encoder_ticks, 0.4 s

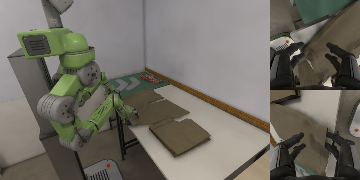R joints -37 -60 57 102 10 -82 -118, 359 -51 43, 52 13 -84, -85 3 -52, 59, tips 19 -37 147, 18 37 147, -18 37 147, -18 -37 147. L joints 36 -41 46 105 161 123 -93, 361 279 46, 35 -24 -90, 86 -29 41, 61, tips 18 39 147, 18 -38 147, -18 -39 147, -18 39 146. Torso joints 712. Base. Camera 27 -805 684, 39 81 -44, 89 -46 -6
1622,1363,2693,3212,2165,1116,705,59,19,-37,147,18,37,147,-18,37,147,-18,-37,147,2462,1578,2569,3240,3881,3453,988,61,18,39,147,18,-38,147,-18,-39,147,-18,39,146,712,0,0,2048

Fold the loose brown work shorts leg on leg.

1622,1375,2675,3218,2165,1116,705,59,19,-37,146,18,37,147,-18,38,146,-18,-38,147,2462,1571,2578,3229,3888,3439,992,62,18,39,147,18,-39,147,-18,-39,147,-18,40,146,715,0,0,2048
